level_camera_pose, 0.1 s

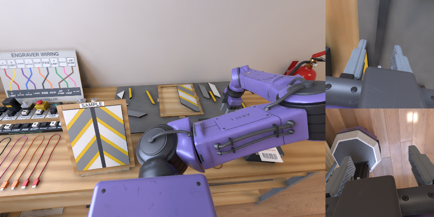R 348 447 -370, 0 100 0, 7 0 -100, 94. L 309 528 498, 0 100 0, 3 0 100, 44. Base. Head 86 45. Camera 593, 0 71 71, 100 0 0
R587612158500600500507500400094 L577632374500600500503500600044 B500500500 E500500

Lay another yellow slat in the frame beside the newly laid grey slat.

L586634369501600501487500599044
